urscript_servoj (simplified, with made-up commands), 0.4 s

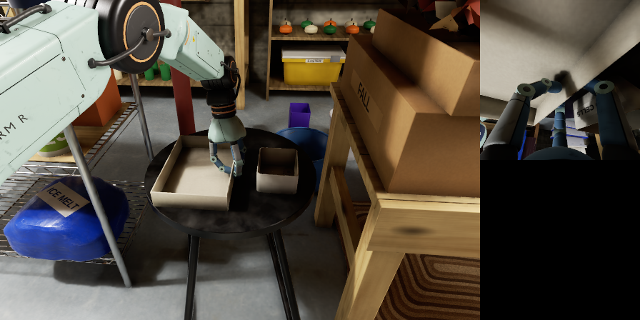R joints -27 55 57 -18 67 81, 565 241 564, -7 -24 -97, 71 -69 12, 21, tips 0 -5 140, 21 13 147, -22 13 147. Torso joints 23. Camera 179 -267 1051, 51 63 -58, 77 -64 -1
servoj([-0.4706, 0.9594, 0.9930, -0.3226, 1.1628, 1.4091])
rq_move(218)
set_thumb([0.000, -0.005, 0.140])
set_index([0.021, 0.013, 0.147])
set_middle([-0.022, 0.013, 0.147])
set_torso([0.023])

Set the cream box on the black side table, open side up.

servoj([-0.4700, 0.9587, 0.9940, -0.3208, 1.1616, 1.4074])
rq_move(199)
set_thumb([0.000, -0.026, 0.146])
set_index([0.021, 0.012, 0.147])
set_middle([-0.021, 0.012, 0.147])
